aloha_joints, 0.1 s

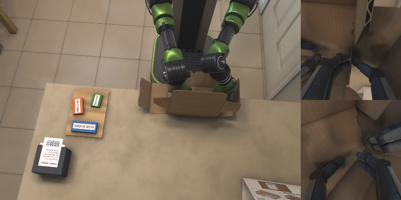R joints -16 19 73 3 -89 -53, 599 12 32, 26 65 -72, 25 67 70, 26, tips 0 -22 145, 12 21 147, -12 21 147. L joints -21 14 81 -42 -92 -64, 600 113 42, 35 -3 -94, 0 100 -3, 0, tips 0 8 144, 12 -7 146, -12 -6 147. Torso joints 728. Base. Camera 1063 -115 1193, -37 -5 -93, -10 99 -2
[-0.370, 0.251, 1.418, -0.740, -1.614, -1.120, 0.00, 0.000, 0.008, 0.144, 0.012, -0.007, 0.146, -0.012, -0.006, 0.147, -0.274, 0.324, 1.279, 0.056, -1.552, -0.926, 0.21, 0.000, -0.022, 0.145, 0.012, 0.021, 0.147, -0.012, 0.021, 0.147, 0.728, 0.000, 0.000, 0.000]

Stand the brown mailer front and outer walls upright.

[-0.371, 0.252, 1.396, -0.738, -1.609, -1.112, 0.00, 0.000, -0.006, 0.137, 0.012, 0.004, 0.141, -0.012, 0.009, 0.140, -0.272, 0.326, 1.248, 0.056, -1.530, -0.927, 0.45, 0.000, -0.052, 0.147, 0.012, 0.021, 0.147, -0.012, 0.021, 0.147, 0.727, 0.000, 0.000, 0.000]
